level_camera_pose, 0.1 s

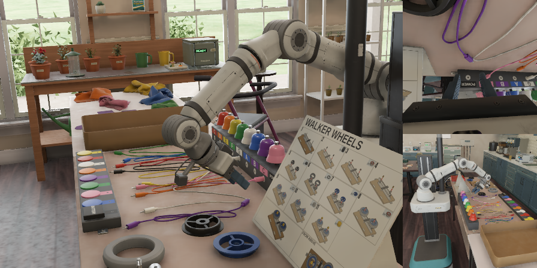R 74 432 1153, 59 71 39, -55 0 84, 40. Base. Camera 1302, -1 26 97, 100 4 0
R519608538559571539445500584040 B500500500

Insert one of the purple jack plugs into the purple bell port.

R519608538559571539445500584031
